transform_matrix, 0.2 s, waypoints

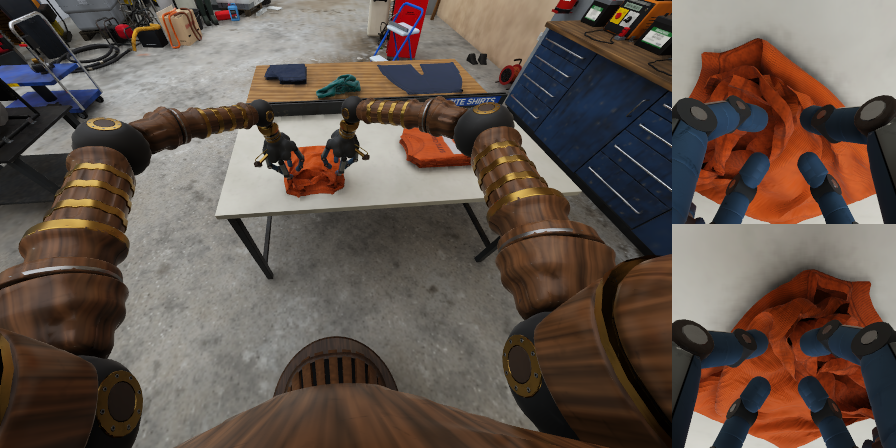R 892 -80 87, 16 17 -97, -5 98 17, 45, tips 0 -32 179, 32 0 179, 0 32 179, -32 0 179. L 885 130 87, 13 -16 -98, -3 99 -17, 45, tips 0 32 179, 32 0 179, 0 -33 179, -32 0 179. Base. Head -5 55. Camera 112 -6 761, 57 -5 -82, -9 -100 0
right matrix: -0.986 -0.047 0.160 0.892 -0.019 0.985 0.172 -0.080 -0.166 0.167 -0.972 0.087; gripper: 0.045; thumb: 0.000 -0.032 0.179; index: 0.032 0.000 0.179; middle: 0.000 0.032 0.179; ring: -0.032 0.000 0.179
left matrix: -0.991 -0.030 0.133 0.885 -0.052 0.985 -0.163 0.130 -0.127 -0.168 -0.978 0.087; gripper: 0.045; thumb: 0.000 0.032 0.179; index: 0.032 0.000 0.179; middle: 0.000 -0.033 0.179; ring: -0.032 0.000 0.179
base: 0.000 0.000 0.000
head: -0.087 0.958

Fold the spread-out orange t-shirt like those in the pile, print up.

right matrix: -0.985 -0.034 0.170 0.897 -0.004 0.985 0.175 -0.077 -0.173 0.172 -0.970 0.083; index: 0.032 0.000 0.180; ring: -0.033 0.000 0.179
left matrix: -0.989 -0.034 0.141 0.887 -0.057 0.984 -0.168 0.127 -0.133 -0.175 -0.976 0.082; thumb: 0.000 0.033 0.179; index: 0.033 0.000 0.179
head: -0.089 0.959
